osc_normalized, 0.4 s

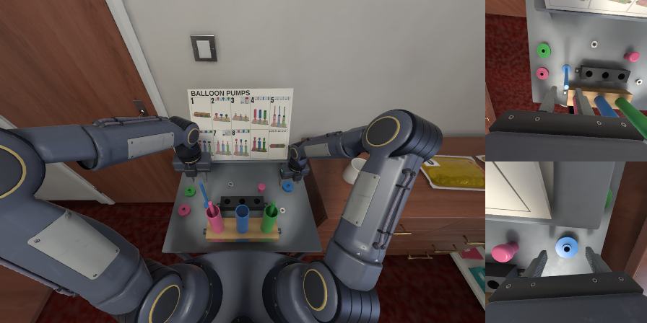R 482 -223 52, 0 0 -100, 18 -98 0, 76. L 391 156 221, 0 0 -100, 0 -100 0, 36. Base. Camera 49 -1 743, 63 0 -78, 0 -100 0

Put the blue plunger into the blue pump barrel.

[0.000, 0.000, 0.000, 0.000, 0.000, 0.000, -0.38, 0.001, 0.001, -0.033, 0.000, 0.000, 0.000, 0.35, 0.000, 0.000, 0.000]
